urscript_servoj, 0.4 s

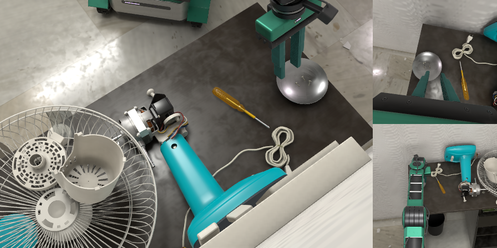R joints -38 56 5 49 5 57 -11, 931 512 76, 20 22 -96, 73 -68 0, 36. Camera 1404 372 901, -34 -6 -94, -17 98 0
servoj([-0.6674, 0.9765, 0.0894, 0.8638, 0.0884, 0.9912, -0.1967])
rq_move(183)

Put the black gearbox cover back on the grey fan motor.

servoj([-0.4793, 0.8745, 0.1157, 1.0526, -0.0999, 0.8614, -0.3721])
